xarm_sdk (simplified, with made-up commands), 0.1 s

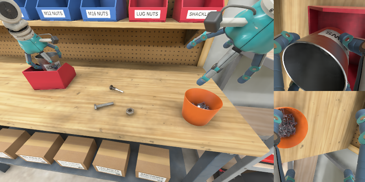R 455 -134 185, 53 15 -83, 75 -53 38, 126, tips 0 -73 123, 73 0 123, 0 73 123, -73 0 123. L 572 485 99, 40 10 -91, -44 -85 -29, 76, tips 0 46 123, 46 0 123, 0 -43 123, -44 0 123. Camera 162 15 292, 79 13 -60, 17 -99 0
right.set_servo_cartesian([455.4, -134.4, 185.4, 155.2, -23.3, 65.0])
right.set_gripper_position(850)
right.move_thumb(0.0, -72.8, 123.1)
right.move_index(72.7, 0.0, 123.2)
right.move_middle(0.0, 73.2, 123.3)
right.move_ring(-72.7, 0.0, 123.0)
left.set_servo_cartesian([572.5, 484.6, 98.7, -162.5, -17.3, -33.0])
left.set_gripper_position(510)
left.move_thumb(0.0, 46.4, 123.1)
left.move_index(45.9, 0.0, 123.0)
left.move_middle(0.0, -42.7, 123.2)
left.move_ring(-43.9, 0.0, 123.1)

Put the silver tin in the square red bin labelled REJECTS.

right.set_servo_cartesian([455.2, -134.6, 185.1, 155.2, -23.3, 65.0])
right.set_gripper_position(846)
right.move_thumb(0.0, -72.9, 123.0)
right.move_middle(0.0, 73.1, 123.4)
right.move_ring(-72.9, 0.0, 123.3)
left.set_servo_cartesian([572.3, 484.5, 75.2, -162.4, -17.3, -33.0])
left.set_gripper_position(411)
left.move_thumb(0.0, 34.5, 121.4)
left.move_index(29.9, 3.0, 121.0)
left.move_middle(-2.0, -27.6, 121.2)
left.move_ring(-24.9, 3.0, 120.1)
